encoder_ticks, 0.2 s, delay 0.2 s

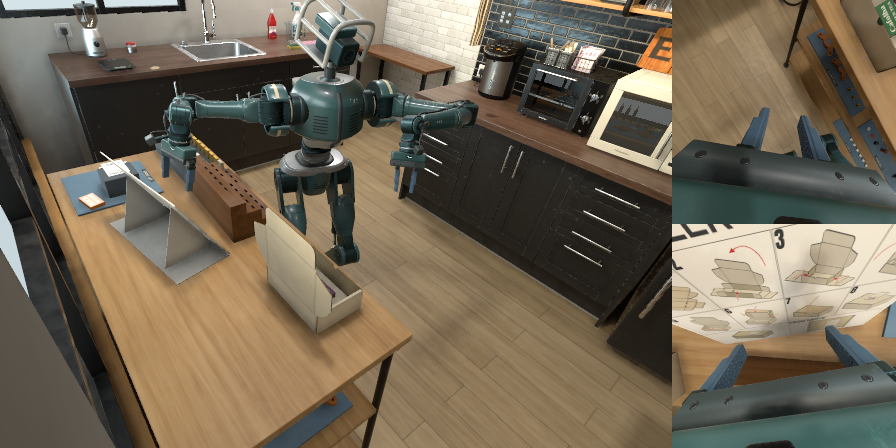R joints 101 119 -83 119 81 -99 54, 234 -573 206, 13 -21 -97, -84 -55 1, 110. L joints 97 49 -88 123 79 -78 50, 444 133 199, 37 -17 -91, -42 -91 0, 40. Torso joints 367. Base. Camera 1407 -515 875, -74 32 -60, 34 94 7
3197,3400,1101,3398,2972,919,2662,110,3148,2609,1047,3449,2948,1160,2622,40,367,0,0,2048

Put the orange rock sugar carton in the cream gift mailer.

3197,3400,1101,3398,2972,920,2661,110,3149,2609,1047,3450,2948,1160,2622,40,367,-106,-41,2051
